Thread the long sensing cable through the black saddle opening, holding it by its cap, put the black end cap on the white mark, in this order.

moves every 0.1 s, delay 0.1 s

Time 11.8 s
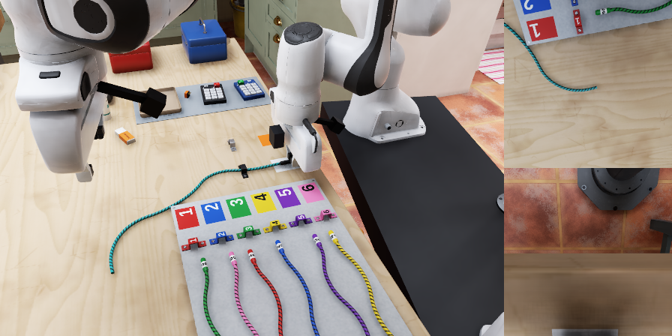C540 R523647436500600500527500404008e569506488 L446590368500600500510500400080e559515334

hold
hold
hold
hold
hold
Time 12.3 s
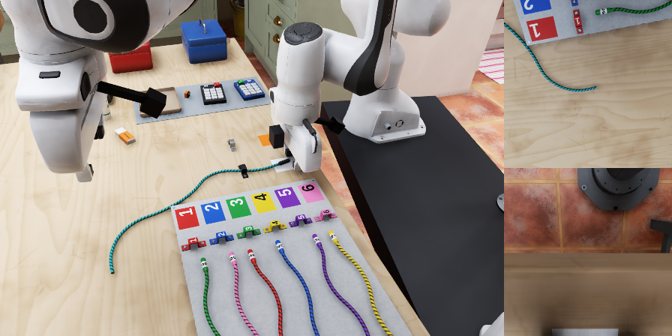C540 R523647436500600500527500404038e569506488 L446590368500600500510500400080e559515334

hold
R500494500
R500486500500500500540
R500474500500500500540
R500465500500500500540
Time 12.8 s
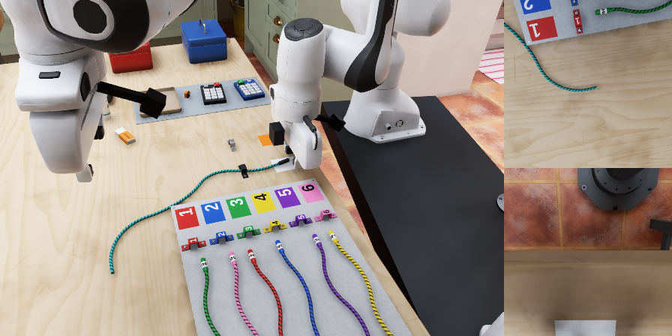C540 R523644436500600500527500404038e571505490 L446590368500600500510500400080e559515334

R500457500500500500540e528495539
R499455500500500500540
R499462500500500500519
R500474500
R500488500
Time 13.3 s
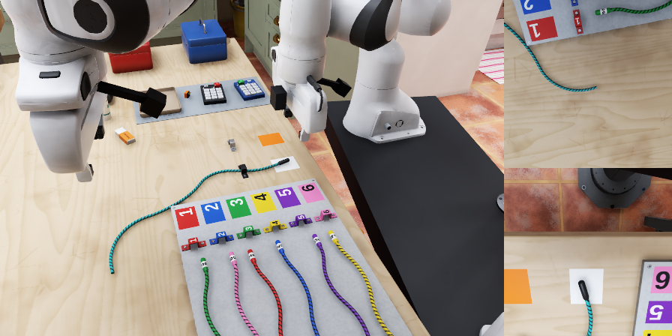C540 R523623436499600499528499404080e586503509 L446590368500600500510500400080e559515334

hold
R500500499
hold
hold
hold
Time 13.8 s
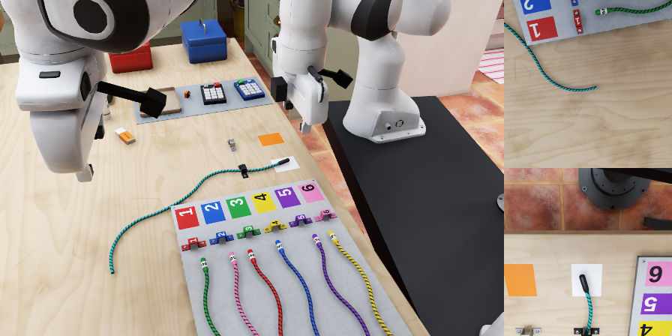C540 R523619436500600500527500404080e587503511 L446590368500600500510500400080e559515334

hold
hold
hold
hold
hold
